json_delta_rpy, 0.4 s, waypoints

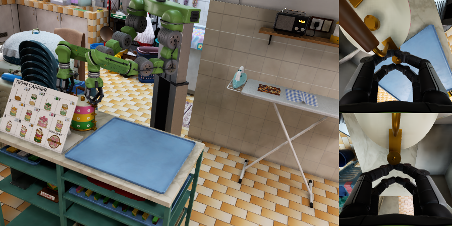R 645 -7 1006, 0 0 -100, 85 53 0, 0, tips 18 -8 144, 18 3 141, -18 5 143, -18 -6 143. L 549 175 1008, 0 -1 -100, -99 11 0, 0, tips 19 3 141, 18 -8 144, -18 -6 144, -18 7 144. Base. Camera 1156 1605 1761, -56 -69 -46, -81 58 11

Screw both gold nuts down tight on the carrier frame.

{"right": {"position": {"x": -2.9, "y": 6.2, "z": -2.1}, "rotation": {"roll": 0.1, "pitch": 0.4, "yaw": 0.0}, "grip": 0.01, "thumb": {"thumb_x": 1.0, "thumb_y": -0.4, "thumb_z": 0.3}, "index": {"index_x": 0.0, "index_y": 5.4, "index_z": 3.3}, "middle": {"middle_x": 0.0, "middle_y": 1.6, "middle_z": 1.4}, "ring": {"ring_x": 0.0, "ring_y": 0.2, "ring_z": 0.8}}, "left": {"position": {"x": 0.1, "y": 2.2, "z": -0.6}, "rotation": {"roll": -0.1, "pitch": -0.1, "yaw": -0.1}, "thumb": {"thumb_x": -1.0, "thumb_y": 1.1, "thumb_z": 1.5}, "index": {"index_x": 0.0, "index_y": 8.6, "index_z": -2.9}, "middle": {"middle_x": 0.0, "middle_y": 6.6, "middle_z": -2.2}, "ring": {"ring_x": 0.0, "ring_y": -5.8, "ring_z": -2.2}}, "base": {"forward": -0.2, "left": 0.0, "turn_left": 0.0}}
